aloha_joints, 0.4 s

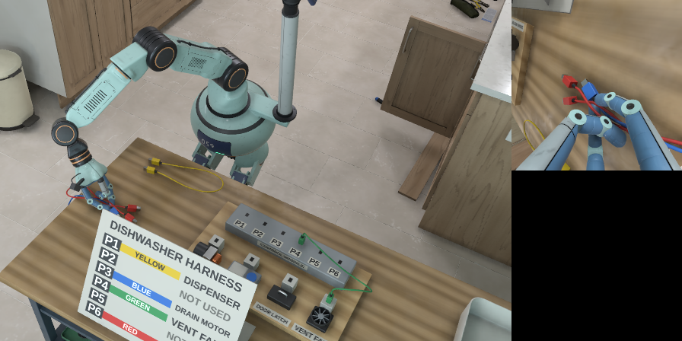R joints 19 38 74 42 70 62, 575 -46 21, 10 58 -81, -15 -79 -59, 13, tips 0 28 102, 10 0 145, -6 -1 145. Torso joints 152. Base. Camera 1374 736 1333, -64 -26 -72, -46 88 9
[0.329, 0.659, 1.289, 0.740, 1.230, 1.089, 0.09, 0.000, 0.028, 0.102, 0.010, 0.000, 0.145, -0.006, -0.001, 0.145, 0.152, 0.000, 0.000, 0.000]

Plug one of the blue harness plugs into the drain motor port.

[0.262, 0.615, 1.351, 0.752, 1.174, 1.125, 0.08, 0.000, 0.028, 0.102, -0.001, 0.000, 0.141, 0.012, -0.005, 0.134, 0.152, 0.000, 0.000, 0.000]
